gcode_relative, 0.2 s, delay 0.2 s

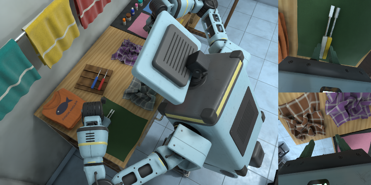R 480 -269 910, -1 0 -100, 100 0 -1, 70. L 460 314 839, 1 -1 -100, -100 -2 -1, 25. Base. Camera 113 502 1811, 26 -40 -88, -86 -51 -2

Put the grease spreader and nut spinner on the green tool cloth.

T2 G91 G1 X0.4 Y-0.1 Z-9.9 A0.0 B0.0 C0.0 S20.5
